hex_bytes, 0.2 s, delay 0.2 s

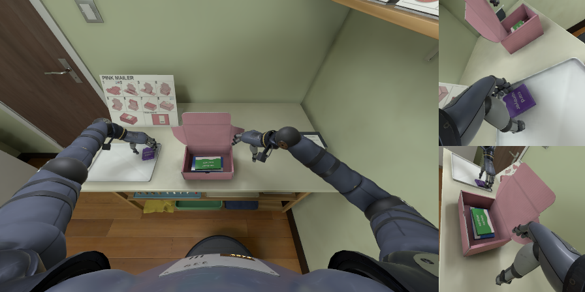R 108 523 381, -10 99 10, -71 -14 69, 96, tips 15 -12 123, 21 106 124, 4 106 125, -12 106 122, -28 105 102. L -399 641 468, 0 100 0, -97 0 -24, 75, tips 15 -2 124, 21 -92 125, 4 -92 125, -13 -92 122, -27 -92 108. Base. Head 0 52. Camera 1449, 0 79 62, 100 0 0

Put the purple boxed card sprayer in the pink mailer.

8008008008008008000008008008008008008008008008008008008008008008008047DD83180080080037E800800800800800800800800800800800800800800800800800800800800
